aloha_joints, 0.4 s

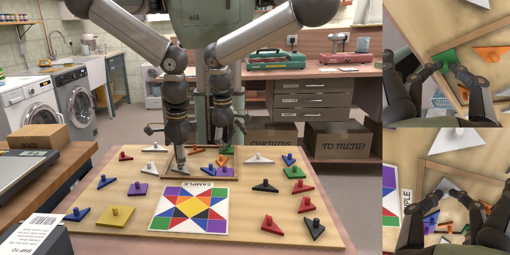R joints 90 13 -125 103 -59 -2 -25, 410 -77 838, -9 -5 -99, -92 -38 11, 10, tips 0 -15 145, 23 102 129, 0 13 147, -23 102 129. L joints 82 11 -121 121 -67 -18 -10, 273 57 837, -9 5 -99, 89 -45 -10, 12, tips 0 16 144, 23 -95 135, 0 -14 147, -23 -95 135. Torso joints 811. Base. Camera 1147 122 1243, -91 -19 -36, -18 98 -6
[1.426, 0.193, -2.104, 2.110, -1.164, -0.306, -0.168, 0.09, 0.000, 0.016, 0.144, 0.023, -0.095, 0.135, 0.000, -0.014, 0.147, -0.023, -0.095, 0.135, 1.577, 0.234, -2.185, 1.795, -1.024, -0.034, -0.440, 0.08, 0.000, -0.015, 0.145, 0.023, 0.102, 0.129, 0.000, 0.013, 0.147, -0.023, 0.102, 0.129, 0.811, 0.000, 0.000, 0.000]

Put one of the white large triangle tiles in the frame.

[1.444, 0.196, -2.090, 2.134, -1.178, -0.292, -0.148, 0.19, 0.000, 0.022, 0.145, 0.023, -0.101, 0.131, 0.000, -0.019, 0.147, -0.023, -0.102, 0.130, 1.623, 0.263, -2.152, 1.850, -1.053, -0.007, -0.411, 0.00, 0.000, -0.014, 0.144, 0.023, 0.097, 0.134, 0.000, 0.009, 0.145, -0.023, 0.097, 0.134, 0.811, 0.000, 0.000, 0.000]
